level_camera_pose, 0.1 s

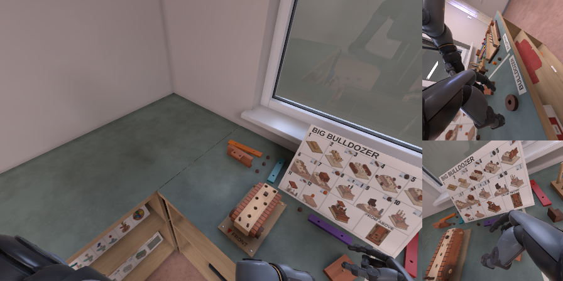R 376 586 178, -70 49 51, 70 37 60, 34, tips 17 12 123, 27 81 125, 6 44 75, -13 40 67. L 231 661 142, 26 87 42, -93 10 36, 37, tips 17 -9 124, 27 -83 125, 6 -44 75, -13 -40 67. Base. Head 24 42. Camera 728, 0 67 74, 100 0 0
R594646295430549551570537560034t500500500i500500500m500500500r500500500 L558665285526587542407510536037t500500500i500500500m500500500r500500500 B500500500 E500500

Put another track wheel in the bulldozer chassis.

Rt500499500 L559669286526587542407510535038
